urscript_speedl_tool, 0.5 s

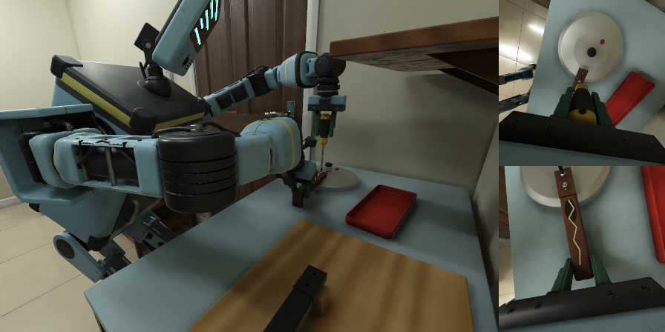R 148 306 618, 29 88 37, 79 0 -62, 32. L 248 152 746, -1 100 -1, 87 0 -49, 33. Base. Camera 349, -1 33 94, 100 3 0

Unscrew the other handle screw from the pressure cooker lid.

speedl(in_tool([0.000, 0.000, 0.000, 0.00, 0.00, 0.00]), a=5) # right
rq_move(255) # right
speedl(in_tool([0.000, 0.001, -0.003, 0.02, 0.00, 2.08]), a=5) # left
rq_move(255) # left
set_base([0.000, 0.000, 0.000])
